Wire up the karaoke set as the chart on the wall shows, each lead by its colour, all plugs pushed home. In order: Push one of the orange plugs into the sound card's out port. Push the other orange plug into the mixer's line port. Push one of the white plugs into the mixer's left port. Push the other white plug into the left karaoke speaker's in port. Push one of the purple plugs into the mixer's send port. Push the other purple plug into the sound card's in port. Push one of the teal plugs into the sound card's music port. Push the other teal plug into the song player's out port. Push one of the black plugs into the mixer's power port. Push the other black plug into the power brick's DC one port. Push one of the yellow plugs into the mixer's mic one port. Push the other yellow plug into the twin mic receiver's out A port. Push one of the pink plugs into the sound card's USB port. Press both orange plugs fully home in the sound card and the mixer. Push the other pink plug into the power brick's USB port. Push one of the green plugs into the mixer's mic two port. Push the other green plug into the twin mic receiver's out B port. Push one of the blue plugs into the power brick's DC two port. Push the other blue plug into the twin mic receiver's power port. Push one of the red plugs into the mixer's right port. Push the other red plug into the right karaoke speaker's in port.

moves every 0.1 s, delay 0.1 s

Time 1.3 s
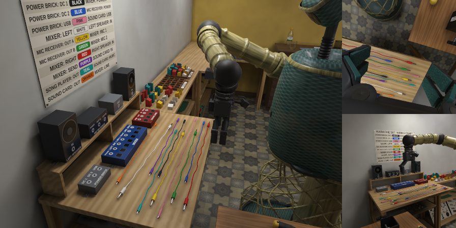C528 R548619446500600500473500404112e547552566

hold
R500498500
R500492500e500492500
R500484500e500484500
R500478500e500479500
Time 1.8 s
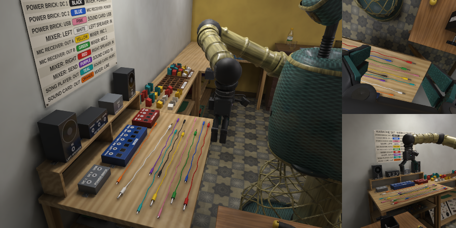C528 R547616446500600500473500404112e547550566

R500474500e501477500
R500475500e501477500
R501479500e500480500
R501481500e500481500
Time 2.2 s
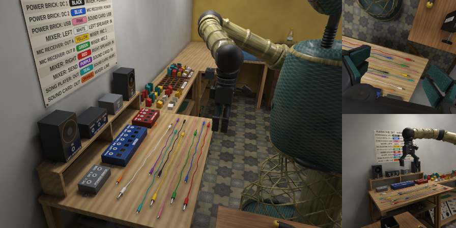C528 R547607446500600500473500404112e548541566

R500481500e500481500
R500481500e500481500
R500481500e500481500
R500482500e500481500
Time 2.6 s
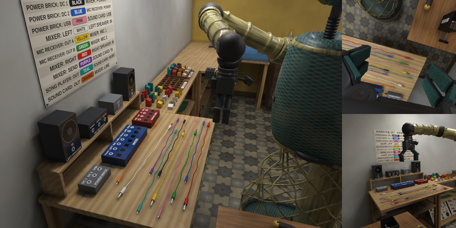C528 R548598446500600500473500404112e548532566

R500481500e500481500
R500484500e499482499
R500490499e498487499
hold
